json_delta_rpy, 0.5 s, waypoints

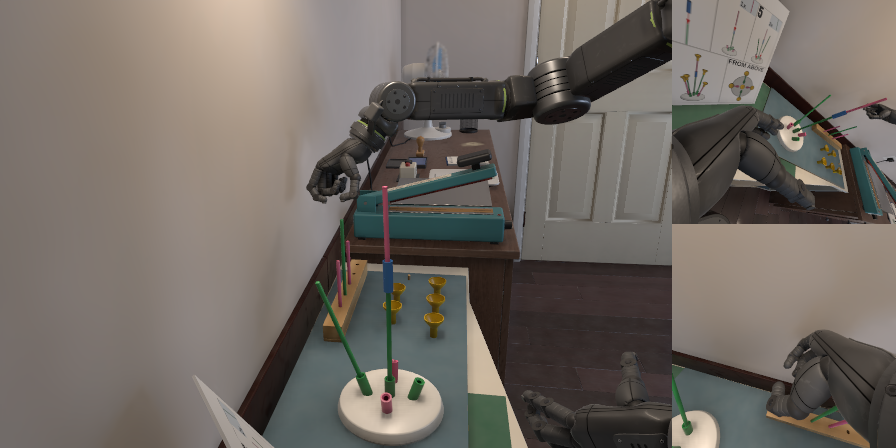R 566 -424 232, 14 50 -86, 88 -45 -12, 12, tips 15 22 90, 14 57 92, 6 36 62, -8 34 55, -18 33 50. L 397 49 191, -22 -96 -15, -88 13 45, 81, tips 13 10 103, 18 -89 104, 3 -90 105, -11 -90 102, -24 -88 86. Base. Camera 678 455 533, -12 -93 -36, -99 15 -5

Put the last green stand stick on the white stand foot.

{"right": {"position": {"x": -37.3, "y": -119.6, "z": -46.5}, "rotation": {"roll": -3.7, "pitch": -6.0, "yaw": -12.4}, "thumb": {"thumb_x": 0.1, "thumb_y": -0.2, "thumb_z": 0.5}, "index": {"index_x": 0.5, "index_y": -0.1, "index_z": 0.0}, "middle": {"middle_x": 0.0, "middle_y": 0.2, "middle_z": -0.4}, "little": {"little_x": 0.2, "little_y": 0.0, "little_z": 0.2}}, "left": {"position": {"x": -0.2, "y": -0.1, "z": 0.0}}}
